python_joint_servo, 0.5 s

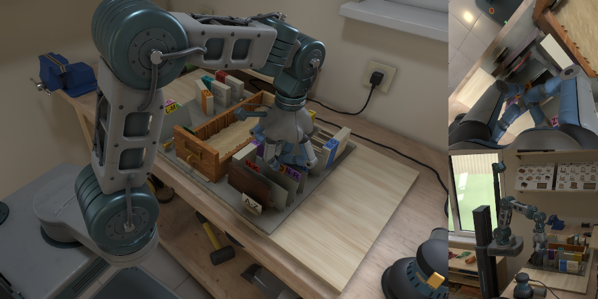R joints 87 -63 10 102 1 68 -15, 398 -312 122, 0 0 -100, 99 -16 0, 0, tips 0 -9 157, 21 0 124, 0 9 157, -21 0 124. Torso joints 576. Base. Camera -105 -494 604, 63 42 -65, 57 -82 2
arm.servo_j([1.518, -1.104, 0.179, 1.783, 0.009, 1.181, -0.260])
arm.gripper.move(0.000)
arm.move_thumb(0.000, -0.009, 0.157)
arm.move_index(0.021, 0.000, 0.124)
arm.move_middle(0.000, 0.009, 0.157)
arm.move_ring(-0.021, 0.000, 0.124)
torso.move(0.576)
base.move(0.000, 0.000, 0.000)

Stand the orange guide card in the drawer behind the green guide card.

arm.servo_j([1.556, -1.143, 0.178, 1.738, -0.003, 1.220, -0.248])
arm.move_thumb(0.000, -0.003, 0.154)
arm.move_index(0.021, 0.000, 0.125)
arm.move_middle(0.000, -0.003, 0.150)
arm.move_ring(-0.021, 0.000, 0.125)
